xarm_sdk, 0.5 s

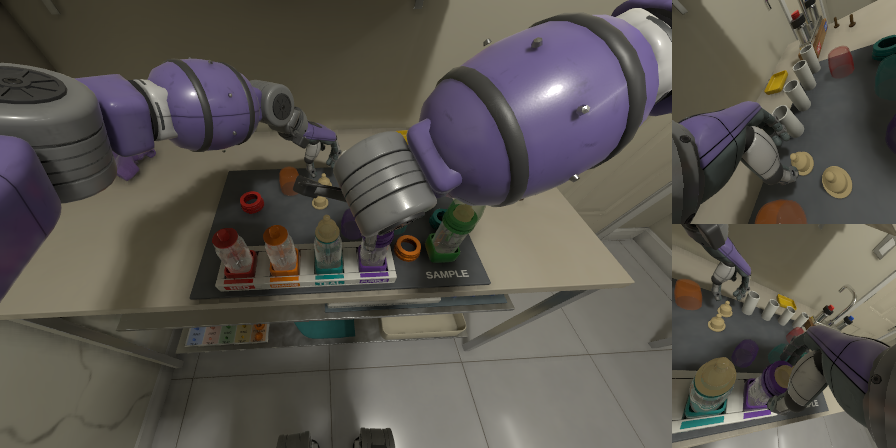R 418 -89 143, 0 0 -100, 88 -48 0, 61, tips 14 9 124, 24 85 125, 6 85 125, -10 42 60. L 661 7 75, 1 0 -100, -66 75 0, 42, tips 15 -18 124, 24 -76 126, 7 -76 125, -10 -40 66. Base. Head -3 53. Camera 166 -3 489, 61 -3 -80, -5 -100 0
right.set_servo_cartesian([417.6, -88.7, 143.4, 179.8, 0.2, 61.2])
right.set_gripper_position(540)
right.move_thumb(14.5, 9.2, 124.1)
right.move_index(23.7, 85.3, 125.1)
right.move_middle(6.4, 85.1, 124.9)
right.move_ring(-10.0, 41.6, 60.5)
left.set_servo_cartesian([661.3, 6.7, 75.3, -179.8, 0.4, -138.6])
left.set_gripper_position(375)
left.move_thumb(14.9, -18.3, 124.3)
left.move_index(23.6, -75.7, 125.7)
left.move_middle(6.7, -75.6, 125.3)
left.move_ring(-10.0, -40.4, 65.8)
base.move(0.0, 0.0, 0.0)
head.move(-2.7, 52.7)

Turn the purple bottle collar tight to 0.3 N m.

right.set_servo_cartesian([417.3, -88.8, 145.4, 180.2, 0.2, 122.0])
right.set_gripper_position(533)
right.move_thumb(14.6, 9.5, 124.1)
right.move_index(24.2, 84.5, 125.2)
right.move_middle(6.4, 84.7, 124.9)
right.move_ring(-10.0, 40.6, 65.5)
left.set_servo_cartesian([661.2, 6.3, 75.1, -179.8, 0.4, -138.6])
left.set_gripper_position(374)
left.move_thumb(15.1, -17.9, 124.3)
left.move_index(23.6, -75.5, 125.6)
left.move_ring(-10.0, -40.6, 65.6)
base.move(-0.1, 0.0, 0.0)
